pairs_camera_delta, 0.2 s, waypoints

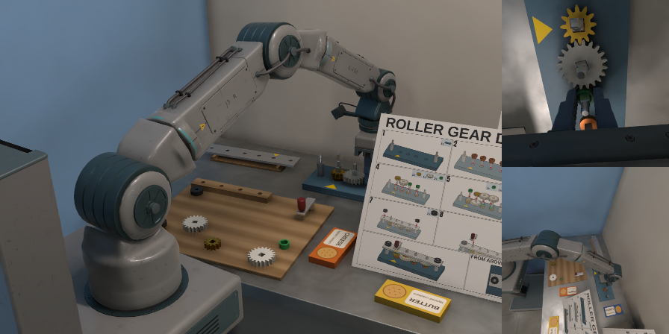R 276 22 1560, 4 90 44, 48 -40 78, 20. Base. Camera 765, -5 -90 -44

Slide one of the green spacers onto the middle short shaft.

position x=+0 y=+1 z=+0 rotation rx=-0.2 ry=-0.4 rz=-0.7 grip=+10 | base forward=+0 left=+0 turn_left=+0.0
